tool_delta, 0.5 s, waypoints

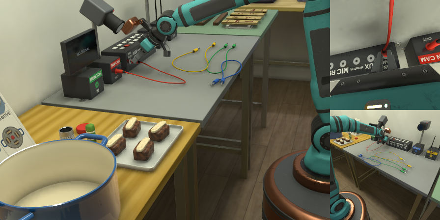R -154 528 1715, -65 72 25, -36 0 -93, 13. Camera 1439, -2 41 91, 100 6 0

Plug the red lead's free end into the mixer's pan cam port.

R489500511500499500487
